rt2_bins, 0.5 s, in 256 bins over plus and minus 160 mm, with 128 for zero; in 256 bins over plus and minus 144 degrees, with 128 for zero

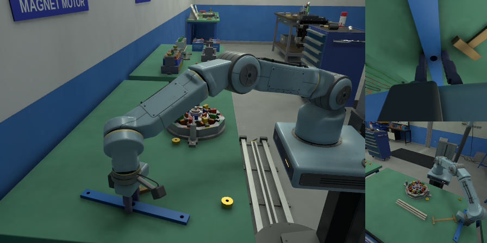R 633 409 14, 1 1 -100, -22 -98 -1, 28. Base. Camera 450 920 498, 9 -90 -43, -99 -10 1

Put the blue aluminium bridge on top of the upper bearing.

0 123 106 170 128 128 124 253 128 128 128
